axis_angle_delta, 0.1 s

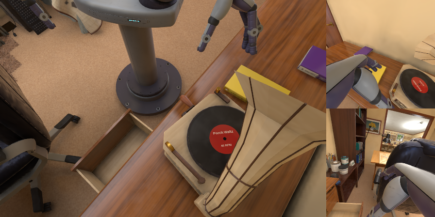R 486 -30 1010, 43 25 -87, 76 -63 19, 106, tips 16 -12 136, 28 115 137, 6 116 138, -18 116 134. L 379 454 972, 59 8 -80, 35 -92 16, 106, tips 16 11 136, 28 -114 138, 6 -114 138, -18 -115 134. Camera 723 420 1320, -38 -17 -91, -30 95 -5

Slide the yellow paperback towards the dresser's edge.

right rotation: -0.80 0.11 -0.59 0.1
left position: -0.1 3.4 -3.5; rotation: 0.21 -0.08 -0.97 9.8; gripper: 10.5; thumb: 0.0 0.0 0.0; index: 0.0 0.0 0.1; middle: 0.0 0.0 0.0; ring: 0.0 0.0 0.0
